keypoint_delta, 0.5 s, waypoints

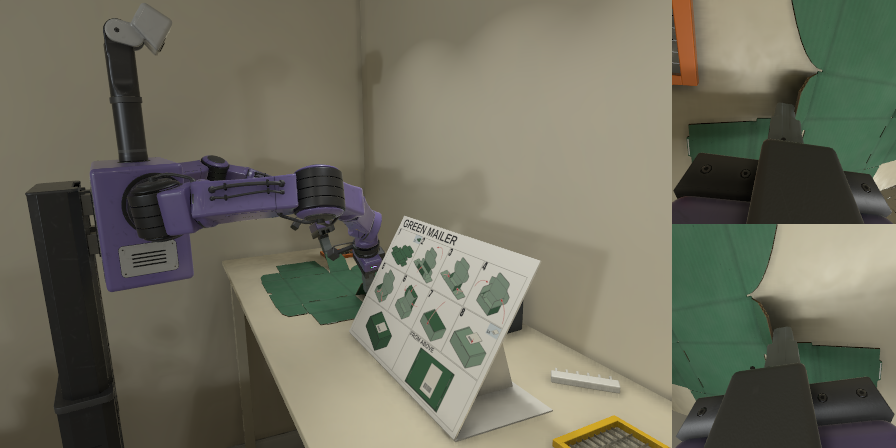R 73 431 1209, 6 92 39, 30 36 -88, 0. L -40 432 1537, 28 92 -27, 30 -36 -88, 0. Base. Camera 476, -1 21 98, 100 4 0

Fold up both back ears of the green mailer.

R469498596512516462513509460 L533499404486514538486507540 B500500500
